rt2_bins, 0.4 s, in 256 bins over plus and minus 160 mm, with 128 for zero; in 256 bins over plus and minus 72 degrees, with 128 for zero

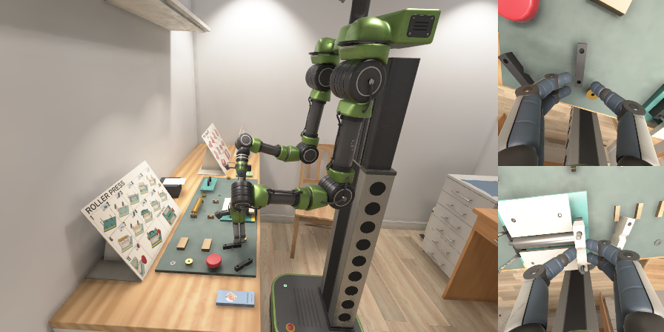R 442 -78 952, 1 -2 -100, 0 -100 2, 9, tips 0 -13 145, 12 14 146, -12 13 146. L 433 241 907, 0 0 -100, 27 -96 0, 28, tips 0 23 146, 12 -22 147, -12 -22 147. Base. Camera 378 1008 1510, 2 -93 -37, -100 -4 3

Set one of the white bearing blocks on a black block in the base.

0 128 127 121 128 128 128 255 128 128 128 128 128 128 128 128 128 128 128 128 128 128 128 198 128 128 128 128 128 128 128 128 128 128 128 128
